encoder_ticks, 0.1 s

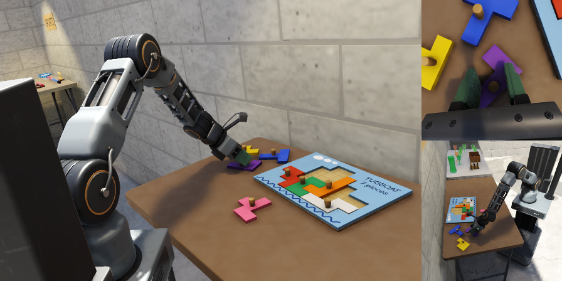R joints 15 47 94 -74 31 -67, 590 -241 36, 28 -59 -75, -90 -44 1, 38. Torso joints 448. Base. Camera -474 -359 502, 92 18 -34, 13 -98 -16
2221,2588,3113,1201,2403,1282,38,448,0,0,2048

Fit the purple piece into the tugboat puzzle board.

2221,2590,3113,1198,2402,1286,0,448,0,0,2048
